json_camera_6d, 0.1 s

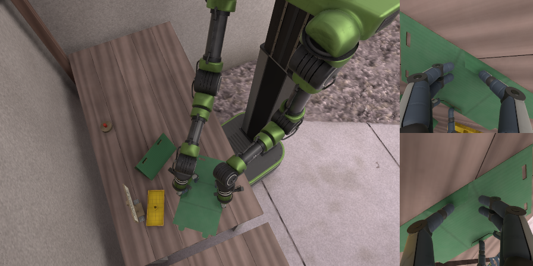R -48 240 1335, 23 27 93, 61 -79 8, 44, tips 0 -31 145, 12 30 146, -12 30 147. L 93 275 1315, -7 21 98, 13 97 -20, 45, tips 0 32 146, 12 -30 147, -12 -31 147. Base. Camera 2194, -3 -41 -91
{"right": {"position": [-0.048, 0.240, 1.335], "rotation": [-0.756, -0.555, 0.347, 0.614, -0.785, 0.081], "gripper": 0.044, "thumb": [0.000, -0.031, 0.145], "index": [0.012, 0.030, 0.146], "middle": [-0.012, 0.030, 0.147]}, "left": {"position": [0.093, 0.275, 1.315], "rotation": [0.989, -0.115, 0.092, 0.132, 0.972, -0.195], "gripper": 0.045, "thumb": [0.000, 0.032, 0.146], "index": [0.012, -0.030, 0.147], "middle": [-0.012, -0.031, 0.147]}, "base": [0.000, 0.000, 0.000]}

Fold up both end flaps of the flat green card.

{"right": {"position": [-0.046, 0.242, 1.339], "rotation": [-0.757, -0.554, 0.347, 0.612, -0.787, 0.080], "gripper": 0.045, "thumb": [0.000, -0.031, 0.145], "index": [0.012, 0.030, 0.147], "middle": [-0.012, 0.030, 0.146]}, "left": {"position": [0.091, 0.276, 1.318], "rotation": [0.989, -0.111, 0.094, 0.128, 0.973, -0.193], "gripper": 0.045, "thumb": [0.000, 0.031, 0.146], "index": [0.012, -0.031, 0.147], "middle": [-0.012, -0.031, 0.147]}, "base": [0.000, 0.000, 0.000]}
